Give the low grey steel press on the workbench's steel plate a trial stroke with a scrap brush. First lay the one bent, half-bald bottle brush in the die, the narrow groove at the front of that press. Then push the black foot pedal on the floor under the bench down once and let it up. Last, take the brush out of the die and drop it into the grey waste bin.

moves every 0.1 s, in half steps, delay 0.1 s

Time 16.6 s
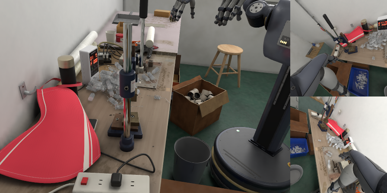C532 R555565560500600500419500441096t515488623i521606624m504606625r487607622l472604602e634516627 L575542455500600500581500559096t515512623i521394624m504394625r487393622l472396602e655518421

hold
Rm500498500
Ri498500500m500481499r500489501l500498501
Ri496500500m500456485r500458494l502476507
Ri495500500m502445462r502437467l506446496
Rm502459456r503449447l507439468
Ri498500500m502482469r502477457l505461455
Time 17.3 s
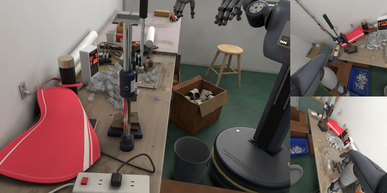C532 R555565560500600500419500441074t515488623i516605624m505548591r489543591l477550598e634516627 L575542455500600500581500559096t515512623i521394624m504394625r487393622l472396602e655518421

Rl501488464
Rm500499494r500500496l500500486
Rt500501500i500499500m500500495r500500495l500501494
R494512494498496499500t500509501i500491501
R483532482496488501500t500513501i500489501
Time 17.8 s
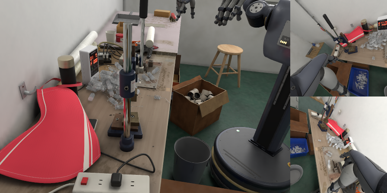C532 R554566560500600499420500440067t515491624i516602625m506544575r490540567l478539561e633517628 L575541455500600500581500559096t515512623i521394624m504394625r487393622l472396602e655518421

R471556472492480499500t500515501i500485501
R461574464490472499500t500513500i500486500
R455578456489470501500t500513500i500487500
R456576448489470501500t500514500i500488500
R457570438491470501500t500513500i500489500
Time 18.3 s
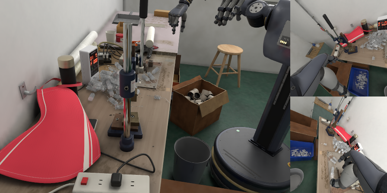C532 R544585549502600491437494422035t515512624i516580625m506544574r490540566l478539560e613533628 L575542455500600500581500559096t515512623i521394624m504394625r487393622l472396602e655518421

R456560429493472502500t500508499i500492499m500500499r500501499l501501499
R457546419495474503500t500499500i500498500m501500500
R460536411499476502500t500501500i500499500m500500501
R463522406501478503500t501509499i501490499m500500499r500500499l500500499
R465508400503482503500t500503500i500499500m499500500r500500501l500499500
